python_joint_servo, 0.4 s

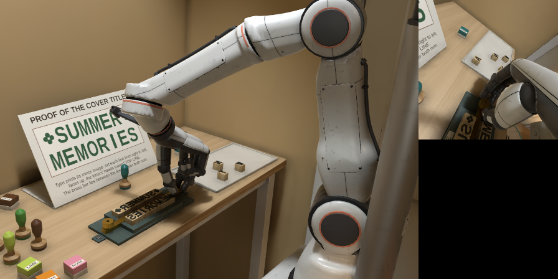R joints -20 5 118 -61 86 100, 498 17 36, 1 2 -100, 2 -100 -2, 13, tips 12 50 175, 34 86 177, 9 84 176, -14 57 87, -30 57 78. Torso joints 372. Base. Camera -210 731 571, 60 -71 -37, -75 -66 5
arm.servo_j([-0.342, 0.087, 2.064, -1.070, 1.507, 1.737])
arm.gripper.move(0.013)
arm.move_thumb(0.012, 0.050, 0.175)
arm.move_index(0.034, 0.086, 0.177)
arm.move_middle(0.009, 0.084, 0.176)
arm.move_ring(-0.014, 0.057, 0.087)
arm.move_little(-0.030, 0.057, 0.078)
torso.move(0.372)
base.move(0.000, 0.000, 0.000)

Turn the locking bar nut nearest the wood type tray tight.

arm.servo_j([-0.202, 0.372, 1.688, -0.938, 2.052, 2.067])
arm.gripper.move(0.000)
arm.move_thumb(0.022, 0.058, 0.173)
arm.move_index(0.032, 0.082, 0.177)
arm.move_middle(0.009, 0.082, 0.176)
arm.move_ring(-0.014, 0.058, 0.082)
arm.move_little(-0.030, 0.058, 0.075)
